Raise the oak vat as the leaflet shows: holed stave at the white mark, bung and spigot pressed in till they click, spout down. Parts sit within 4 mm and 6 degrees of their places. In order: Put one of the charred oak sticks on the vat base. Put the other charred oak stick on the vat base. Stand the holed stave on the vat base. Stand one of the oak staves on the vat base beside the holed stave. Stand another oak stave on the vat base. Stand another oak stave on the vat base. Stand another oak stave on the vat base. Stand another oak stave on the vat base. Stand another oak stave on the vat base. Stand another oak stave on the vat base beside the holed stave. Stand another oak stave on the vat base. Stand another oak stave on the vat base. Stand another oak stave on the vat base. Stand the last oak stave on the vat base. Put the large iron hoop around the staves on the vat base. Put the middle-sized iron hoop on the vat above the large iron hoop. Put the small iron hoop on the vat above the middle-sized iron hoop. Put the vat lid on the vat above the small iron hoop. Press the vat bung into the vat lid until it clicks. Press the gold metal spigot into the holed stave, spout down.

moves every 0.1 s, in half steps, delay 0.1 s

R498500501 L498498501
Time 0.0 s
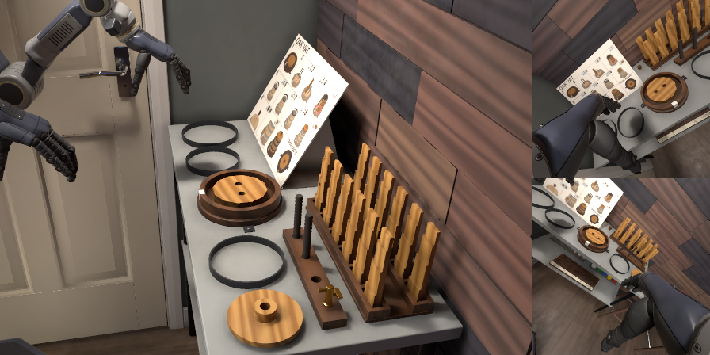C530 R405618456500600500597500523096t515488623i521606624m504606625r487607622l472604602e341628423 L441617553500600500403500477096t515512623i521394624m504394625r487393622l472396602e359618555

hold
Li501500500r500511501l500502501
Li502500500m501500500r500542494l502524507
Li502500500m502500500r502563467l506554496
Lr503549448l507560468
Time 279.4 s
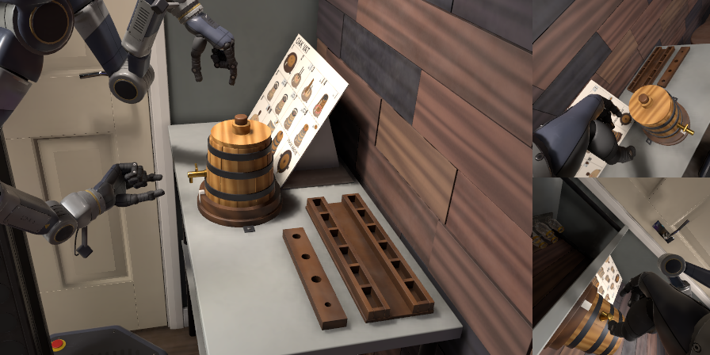C530 R443659518597495523477499597032t515514624i515579626m506543575r490540566l479539560e379609425 L474607548500600500402500521040t515491624i515415626m506457574r490460566l479461559e419621581

done
